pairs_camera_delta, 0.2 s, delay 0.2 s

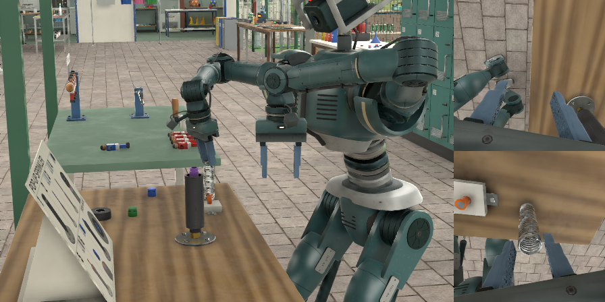R -54 24 2200, 19 93 30, -49 -18 85, 38. L 120 47 1694, 1 98 21, -100 0 4, 60. Base. Camera 608, -1 -98 -21

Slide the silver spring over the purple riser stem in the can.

R: position x=+0 y=-4 z=-2 rotation rx=+0.0 ry=+0.0 rz=+0.0 grip=-12 | L: position x=+0 y=+0 z=+0 rotation rx=+0.0 ry=+0.0 rz=+0.1 | base forward=+0 left=+0 turn_left=+0.0
